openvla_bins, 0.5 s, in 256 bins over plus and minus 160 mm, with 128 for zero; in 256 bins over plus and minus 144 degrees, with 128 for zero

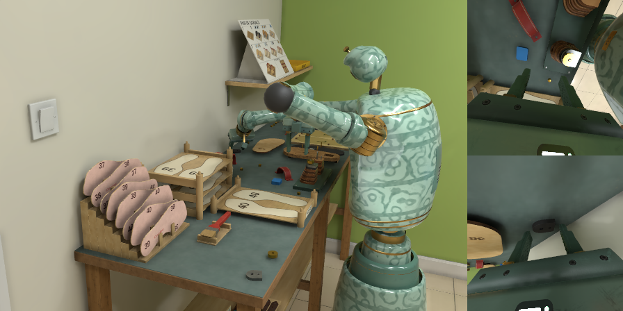R 14 -37 2205, -22 57 79, -94 9 -32, 54. L 238 -21 1763, -2 95 30, 92 13 -36, 56. Base. Camera 645, 2 -95 -30

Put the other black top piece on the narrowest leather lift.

128 133 131 128 128 128 71 111 135 107 128 128 128 129 128 128 128
